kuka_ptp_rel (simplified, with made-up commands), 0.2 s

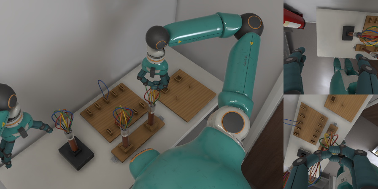R joints 117 89 -83 126 -63 89 31, 344 -245 300, 2 2 -100, -86 -51 -2, 0, tips 0 -6 129, 12 4 130, -12 2 129. L joints 113 71 -71 102 -67 102 -31, 430 209 352, 2 1 -100, 0 -100 -1, 126, tips 0 75 145, 12 -74 147, -12 -74 147. Torso joints 473. Base. Camera -105 275 1155, 42 -43 -80, -72 -70 0

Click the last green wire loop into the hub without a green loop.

R: PTP_REL {A1 -0.87, A2 0.01, A3 -0.29, A4 0.48, A5 -0.86, A6 -0.87, A7 0.07}
R: SET_thumb({thumb_x 0.0, thumb_y 5.8, thumb_z -4.1})
R: SET_index({index_x 0.0, index_y -5.0, index_z -3.6})
R: SET_middle({middle_x 0.0, middle_y -5.3, middle_z -3.6})
L: PTP_REL {A1 0.03, A2 -0.12, A3 -0.02, A4 -0.14, A5 -0.03, A6 0.03, A7 -0.02}
